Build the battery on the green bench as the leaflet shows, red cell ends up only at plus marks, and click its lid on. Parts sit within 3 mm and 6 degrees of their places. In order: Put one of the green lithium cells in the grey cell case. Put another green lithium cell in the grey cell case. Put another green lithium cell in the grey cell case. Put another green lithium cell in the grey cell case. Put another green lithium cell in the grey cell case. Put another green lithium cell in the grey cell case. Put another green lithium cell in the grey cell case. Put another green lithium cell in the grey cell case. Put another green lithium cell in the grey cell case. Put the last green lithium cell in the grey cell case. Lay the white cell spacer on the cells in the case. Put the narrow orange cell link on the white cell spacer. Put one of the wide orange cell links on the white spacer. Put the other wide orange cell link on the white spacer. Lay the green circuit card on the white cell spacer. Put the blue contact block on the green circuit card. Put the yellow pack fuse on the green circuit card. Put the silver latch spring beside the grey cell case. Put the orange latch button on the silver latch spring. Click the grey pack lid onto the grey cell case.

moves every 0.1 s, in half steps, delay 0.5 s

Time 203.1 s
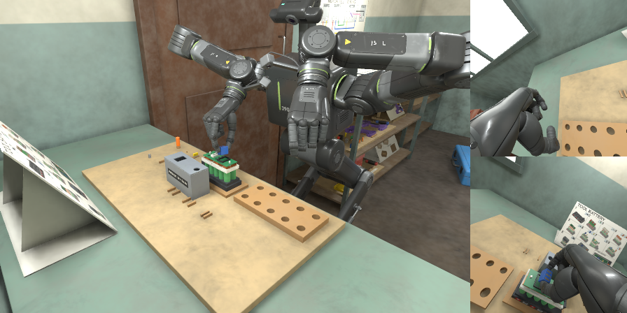C525 R490582438503597476428486433011t515529624i515565625m507545563r490543556l478542551e454519523 L530563391500600501529500596021t516478606i517428607m506456574r490460566l479461560e616518402

hold
R499498504
hold
hold
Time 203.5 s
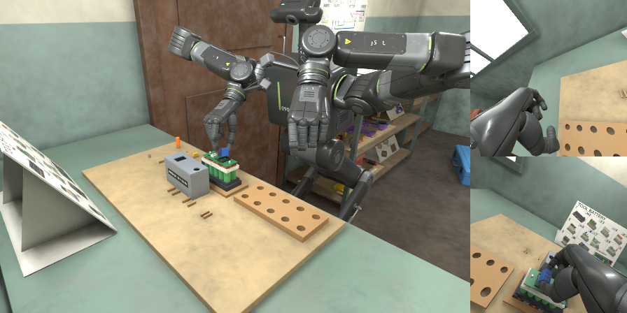C525 R490582438503597476427486433011t515529624i515565625m507545563r490543556l478542551e454519524 L530563391500600500529500596021t516478606i517428607m506456574r490460566l479461560e616518402

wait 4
R501498501500498503500
R504500501502498507500
R504504501502498507500
R503508500
R501506504
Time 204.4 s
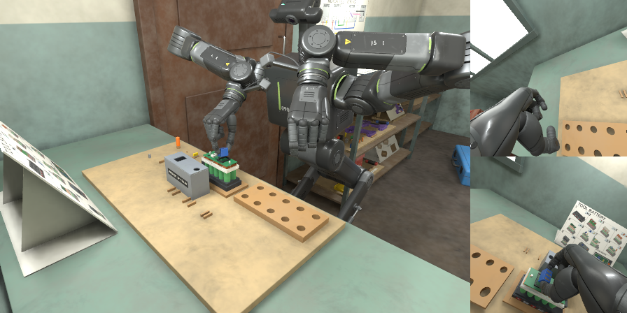C525 R489582438503597476427486433011t515529624i515565625m507545563r490543556l478542551e454519524 L530563391500600501529500596021t516478606i517428607m506456574r490460566l479461560e616518402

R500502508
R500500508509500503500
R503500500523502505500
R503502491533502509500
